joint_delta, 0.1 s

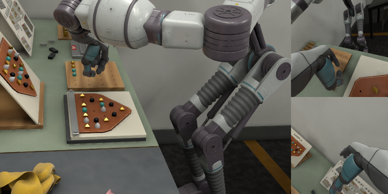R joints 109 36 -39 104 54 -111 43, 773 -186 1200, 0 0 -100, 100 0 0, 119, tips 21 -14 152, 30 130 154, 6 130 155. L joints 106 46 -82 99 113 -86 -87, 638 154 840, 4 4 -100, 73 68 6, 7, tips 25 -38 133, 26 -78 135, 9 -54 92. Torso joints 375. Camera 1036 1355 1357, -40 -81 -42, -91 41 8

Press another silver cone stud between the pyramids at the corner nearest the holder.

R499500500500500501500500 L495467497536490532559501t500500500i500501500m500500500
